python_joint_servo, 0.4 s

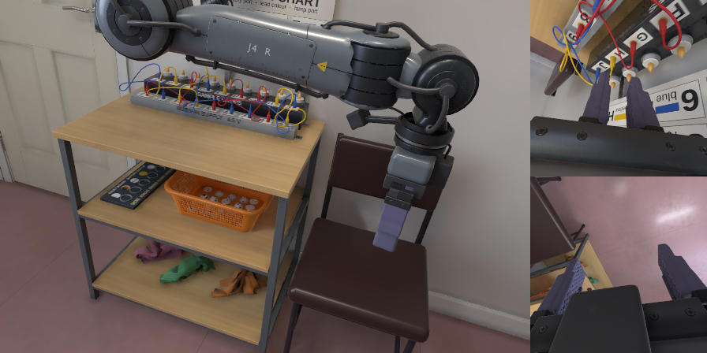R joints 19 -5 -16 71 2 -91 15, 524 -105 233, 0 0 -100, 0 -100 0, 94. L joints -38 69 -88 93 72 -28 102, -78 528 201, 41 33 -85, -64 77 -1, 24. Torso joints 696. Base. Camera 538 -601 564, -35 78 -52, 88 46 9
right.servo_j([0.328, -0.094, -0.274, 1.239, 0.031, -1.580, 0.258])
right.gripper.move(0.094)
left.servo_j([-0.661, 1.208, -1.541, 1.617, 1.255, -0.488, 1.776])
left.gripper.move(0.024)
torso.move(0.696)
base.move(0.000, 0.000, 0.000)

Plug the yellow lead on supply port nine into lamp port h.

right.servo_j([0.327, -0.094, -0.275, 1.240, 0.032, -1.580, 0.258])
left.servo_j([-0.783, 1.210, -1.622, 1.696, 1.248, -0.389, 1.789])
left.gripper.move(0.065)
